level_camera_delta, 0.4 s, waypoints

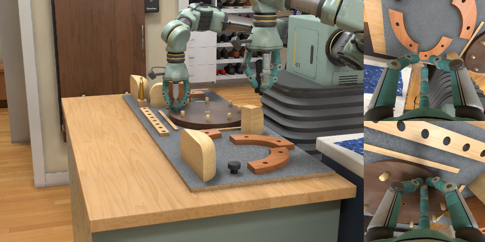R -22 428 1658, 0 100 0, 0 0 100, 7, tips 0 -11 146, 10 6 147, -10 5 147. L 209 278 1306, 0 100 1, -87 0 49, 24, tips 0 20 147, 17 -10 147, -17 -9 147. Base. Camera 479, 0 28 96, 100 0 0

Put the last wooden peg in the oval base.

R500500500500500500502t500498500i501500500m498501500 L500500500500500500501t500500500i500500500m500500500 B500500500
